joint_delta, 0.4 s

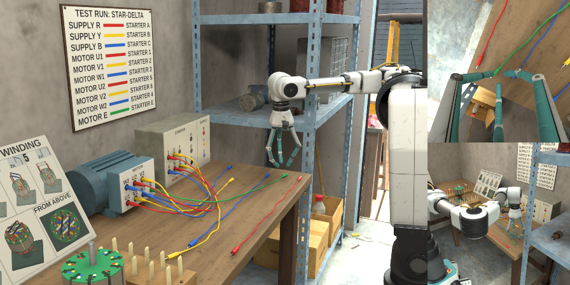R joints 84 89 -82 122 84 -92 39, 434 -503 56, -3 -9 -100, 100 -9 -2, 28, tips 0 -20 199, 18 10 199, -18 10 200. Torso joints 277. Base. Camera 74 900 533, 40 -88 -27, -91 -41 -1

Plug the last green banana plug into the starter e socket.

R471502481503470543521494t500501501i498499500m502498500 B500500500
